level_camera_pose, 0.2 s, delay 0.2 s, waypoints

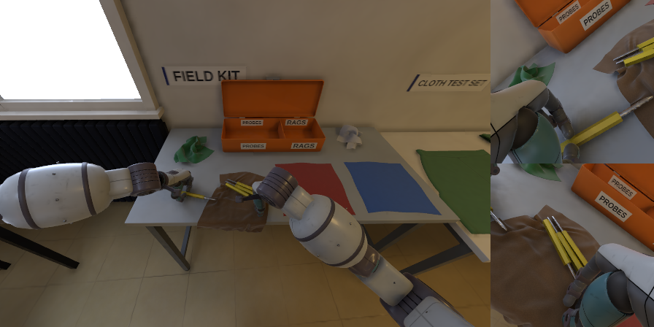R 56 605 354, 1 99 -17, -6 17 98, 5, tips 21 45 154, 30 70 154, 6 71 155. L -253 625 442, 0 100 -1, -22 -1 -98, 1, tips 25 -41 133, 28 -70 136, 8 -56 78. Base. Head 0 45. Camera 1447, 0 71 71, 100 0 0
R514651338501599483494517598005t500500500i500500500m500500500 L437656360500600499478499402001t500500500i500500500m500500500 B500500500 E500500

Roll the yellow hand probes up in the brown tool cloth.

R517652339501599483493517598006t500501500i499504501 L437656361499600499477499403000t500495498i500505498m500501501
